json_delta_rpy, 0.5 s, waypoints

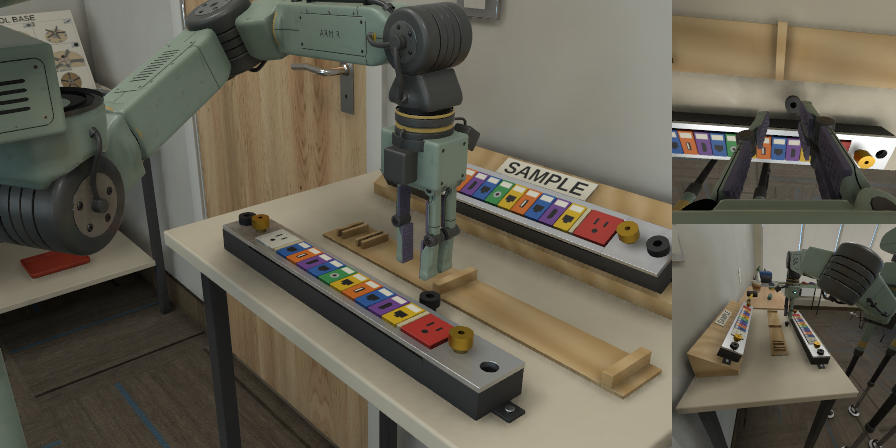R 566 -209 78, 0 1 -100, 7 -100 -1, 36. Base. Camera 51 -738 438, 55 73 -40, 80 -61 -2

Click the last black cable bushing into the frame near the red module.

{"arm": {"position": {"x": 3.3, "y": -13.4, "z": -9.3}, "rotation": {"roll": -0.3, "pitch": -0.3, "yaw": -3.9}}, "base": {"forward": -0.4, "left": -0.2, "turn_left": 0.0}}
